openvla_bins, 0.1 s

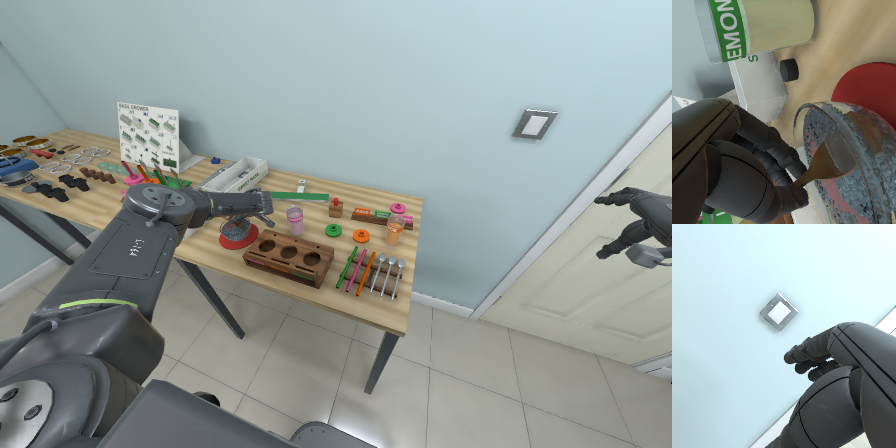R 463 4 387, 17 28 94, 28 -93 23, 81, tips 13 -10 103, 18 89 104, 3 90 105, -11 90 102, -24 88 86. L -367 -15 791, -76 57 29, 20 64 -74, 3, tips 12 -29 105, 21 -45 105, 6 -45 105, -8 -36 47, -18 -35 43. Base. Head 19 43. Camera 602, 0 -73 -68

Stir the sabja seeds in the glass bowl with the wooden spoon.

128 128 128 128 128 128 255 128 128 128 128 128 128 128 128 128 128 128 128 128 128 128 128 128 128 128 128 128 0 128 128 128 128 128 128 128 128 128 128 128 128 128 128 128 128 128 128 128 128
